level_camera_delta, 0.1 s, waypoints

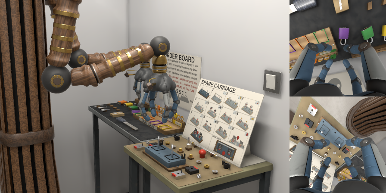R 59 414 1432, 0 100 0, -38 0 92, 78, tips 0 -49 179, 49 0 179, 0 48 179, -48 0 179. L 7 492 2088, 3 100 1, -83 2 56, 60, tips 0 40 179, 39 0 179, 0 -39 179, -40 0 179. Base. Camera 598, 0 23 97, 100 0 0

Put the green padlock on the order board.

R500500500500500500501t500500500i500500500m500500500r500500500 L450510580500510502500t500500500i500500500m500500500r500500500 B500500500
